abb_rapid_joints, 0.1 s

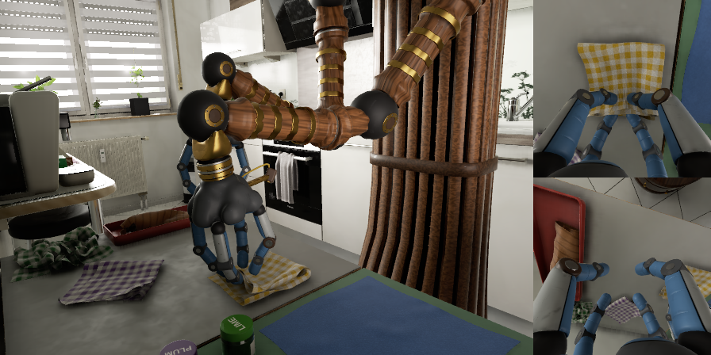R joints -57 14 52 115 -12 -114 -61, 603 -144 887, 14 0 -99, 50 86 7, 69, tips 0 -45 179, 45 0 179, 0 44 179, -45 0 179. L joints -36 32 37 74 -20 -109 -45, 691 98 797, -16 1 -99, -70 71 12, 31, tips 0 26 179, 25 0 178, 0 -25 178, -25 0 179. Torso joints 433. Base. Camera 1007 630 1100, -58 -79 -22, -80 60 -5
T_ROB_R: MoveAbsJ [-57.0,13.7,52.3,114.8,-12.4,-113.7,-61.0], vmax, fine, tool0;
T_ROB_R: g_MoveTo 69.1;
T_ROB_R: Set_thumb [0.0,-44.6,178.6];
T_ROB_R: Set_index [44.6,0.2,178.7];
T_ROB_R: Set_middle [-0.1,44.1,178.7];
T_ROB_R: Set_ring [-44.6,0.2,178.5];
T_ROB_L: MoveAbsJ [-36.1,32.0,36.9,74.1,-19.6,-108.5,-45.1], vmax, fine, tool0;
T_ROB_L: g_MoveTo 31.2;
T_ROB_L: Set_thumb [0.0,25.6,178.7];
T_ROB_L: Set_index [24.9,-0.1,178.3];
T_ROB_L: Set_middle [0.0,-25.2,178.4];
T_ROB_L: Set_ring [-25.0,0.1,178.6];
Set_torso [433.2];
Set_base [0.0,0.0,0.0];

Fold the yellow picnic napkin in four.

T_ROB_R: Set_thumb [0.0,-44.0,178.7];
T_ROB_R: Set_index [44.1,0.2,178.8];
T_ROB_R: Set_middle [-0.1,44.5,178.8];
T_ROB_R: Set_ring [-44.7,0.2,178.5];
T_ROB_L: MoveAbsJ [-36.0,32.2,36.8,74.1,-19.7,-108.7,-45.2], vmax, fine, tool0;
T_ROB_L: g_MoveTo 39.8;
T_ROB_L: Set_thumb [0.0,30.0,178.7];
T_ROB_L: Set_index [29.9,-0.1,178.3];
T_ROB_L: Set_middle [0.0,-30.2,178.4];
T_ROB_L: Set_ring [-30.0,0.1,178.5];
Set_base [-0.1,0.0,0.0];
